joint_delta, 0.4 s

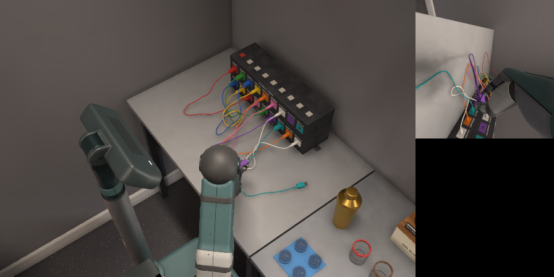R joints -48 30 132 -43 -65, 434 383 138, 79 6 -61, -8 100 0, 6, tips 15 31 124, 16 60 126, 7 44 63. Torso joints 697. Base. Camera -132 -382 1497, 30 54 -78, 83 -55 -6

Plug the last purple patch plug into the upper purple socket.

R556545316641503494t501518495i503483493m500500500 B500500500
